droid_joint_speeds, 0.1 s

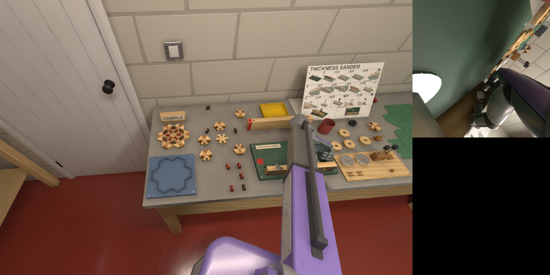R joints 2 73 261 -58 -110 20, 620 -177 45, -92 -34 -21, 39 -85 -35, 16, tips 17 22 104, 17 71 106, 6 36 87, -8 31 78, -18 32 70. Torso joints 699. Base. Camera 27 196 831, 57 20 -80, 33 -94 0

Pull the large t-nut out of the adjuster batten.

[0.00, 0.00, 0.000, 0.00, 0.00, 0.00, 0.83, 0.000, 0.000, 0.000, 0.000, 0.000, 0.000, 0.000, 0.000, 0.000, 0.000, 0.000, 0.000, 0.000, 0.000, 0.000, 0.000, 0.000, 0.000, 0.00]
